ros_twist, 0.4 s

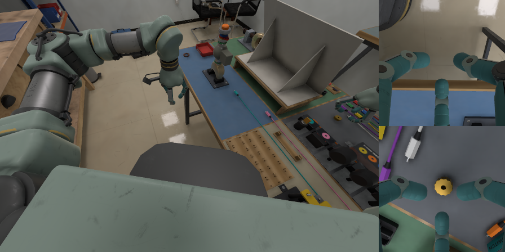R 534 -652 49, 8 -15 -98, -48 86 -17, 37, tips 0 -27 132, 23 13 133, -23 13 133. L 474 131 102, 0 0 -100, 50 87 0, 33, tips 0 24 146, 21 -12 146, -22 -13 147. Base. Camera 93 8 515, 51 8 -86, 14 -99 0

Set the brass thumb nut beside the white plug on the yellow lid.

right_twist: {linear: {x: 0.013, y: 0.006, z: -0.069}, angular: {x: 0.02, y: 0.01, z: 0.00}}
right_gripper: {position: 0.037}
right_thumb: {thumb_x: 0.000, thumb_y: 0.000, thumb_z: 0.000}
right_index: {index_x: 0.000, index_y: 0.000, index_z: 0.000}
right_middle: {middle_x: 0.000, middle_y: 0.000, middle_z: 0.000}
left_twist: {linear: {x: 0.000, y: 0.000, z: 0.000}, angular: {x: 0.00, y: 0.00, z: 0.00}}
left_gripper: {position: 0.033}
left_thumb: {thumb_x: 0.000, thumb_y: 0.000, thumb_z: 0.000}
left_index: {index_x: 0.000, index_y: 0.000, index_z: 0.000}
left_middle: {middle_x: 0.000, middle_y: 0.000, middle_z: 0.000}
cmd_vel: {linear: {x: 0.000, y: 0.000}, angular: {z: 0.000}}
